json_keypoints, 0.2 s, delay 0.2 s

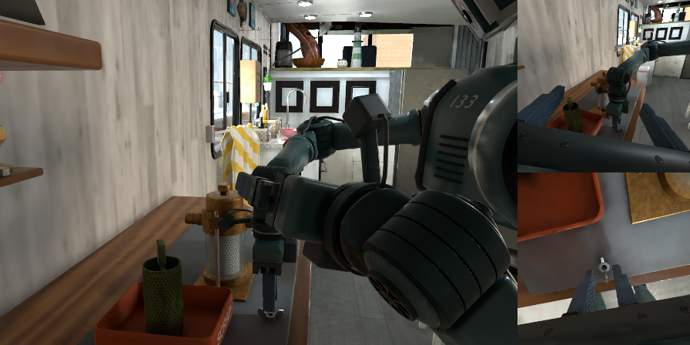R 398 49 958, 0 -1 -100, 11 -99 1, 27. L 323 258 1208, 52 -85 -7, -83 -49 -26, 110. Base. Camera 258 666 1316, 25 -95 -20, -97 -25 0
{"right": {"points": [397.8, 50.1, 1078.1, 394.9, 72.3, 957.9, 400.3, 25.7, 958.3]}, "left": {"points": [260.1, 359.4, 1216.4, 269.1, 225.6, 1190.9, 377.0, 289.5, 1225.2]}, "base": [0.0, 0.0, 0.000]}

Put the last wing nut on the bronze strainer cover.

{"right": {"points": [398.2, 50.6, 1052.8, 395.4, 72.6, 932.6, 400.8, 26.1, 933.0]}, "left": {"points": [260.2, 359.4, 1216.3, 269.2, 225.7, 1190.8, 377.1, 289.5, 1225.1]}}
